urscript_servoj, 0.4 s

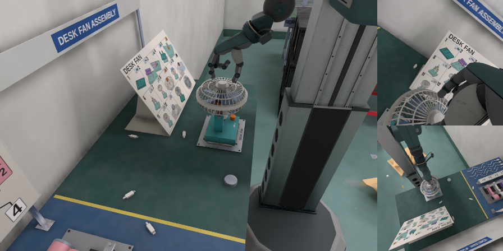R joints 95 50 142 -52 10, 50 -372 255, 10 -6 -99, -21 -98 4, 34, tips 15 13 125, 15 81 125, 7 43 74. Torso joints 939. Base. Camera 728 -350 608, -76 -16 -63, -17 98 -4
servoj([1.6518, 0.8787, 2.4770, -0.9063, 0.1677])
rq_move(164)
set_thumb([0.015, 0.013, 0.125])
set_index([0.015, 0.081, 0.125])
set_middle([0.007, 0.043, 0.074])
set_torso([0.939])
set_base([0.000, 0.000, 0.0000])

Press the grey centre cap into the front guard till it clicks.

servoj([1.4134, 1.0223, 2.4984, -1.2170, 0.2764])
rq_move(156)
set_thumb([0.016, 0.010, 0.125])
set_index([0.015, 0.083, 0.125])
set_base([0.000, 0.000, -0.0001])
